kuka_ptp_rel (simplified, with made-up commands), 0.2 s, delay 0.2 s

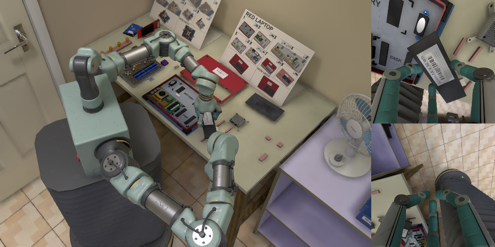R joints 114 69 -97 131 -114 119 45, 346 -317 990, 0 0 -100, -92 39 0, 13, tips 0 -15 146, 13 7 146, -13 7 147. L joints 86 23 -90 102 -129 108 32, 472 59 859, 0 0 -100, 97 -23 0, 59, tips 0 48 147, 27 -17 145, -27 -18 145. Torso joints 302. Base. Camera -3 -848 2136, 24 57 -79, 93 -37 1

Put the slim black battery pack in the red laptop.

R: GRIP(13.8)
L: PTP_REL {A1 1.33, A2 2.06, A3 -1.76, A4 0.91, A5 1.71, A6 -2.33, A7 -11.67}
L: GRIP(43.7)
